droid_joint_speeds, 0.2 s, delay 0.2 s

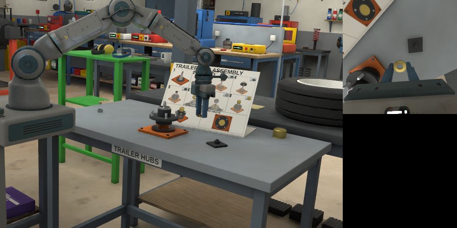R joints 38 53 -14 69 14 59 -26, 511 -464 934, 1 -1 -100, -47 -88 0, 35. Torso joints 555. Base. Camera -862 -1286 1290, 80 56 -22, 59 -81 6

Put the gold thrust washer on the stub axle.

[-0.23, -0.49, 0.14, 0.69, -0.17, -0.26, -0.32, 0.77, 0.000, 0.000, 0.000, 0.00]
